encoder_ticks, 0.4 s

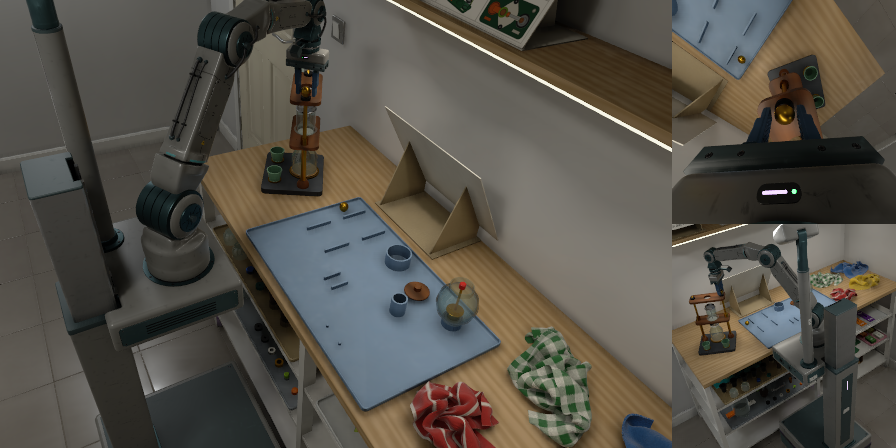R joints -29 30 2 71 -1 80 -13, 551 293 354, 0 0 -100, -71 71 0, 36. Torso joints 602. Base. Camera -140 -964 1024, 43 65 -63, 86 -51 7
1715,2386,2076,2852,2035,2955,1896,36,602,0,0,2048

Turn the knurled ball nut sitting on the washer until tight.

1785,2392,2192,2851,1974,2957,1365,36,602,0,0,2048
